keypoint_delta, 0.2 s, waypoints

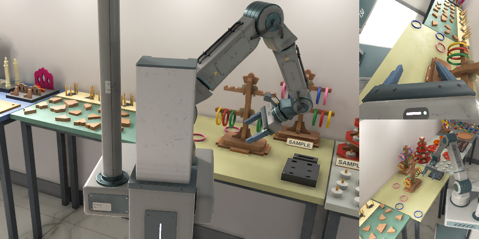R 283 558 1363, -70 65 29, 4 -38 93, 89. Base. Camera 692, 1 36 93, 100 -4 0

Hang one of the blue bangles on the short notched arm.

R443503514509505487499513490 B500500500
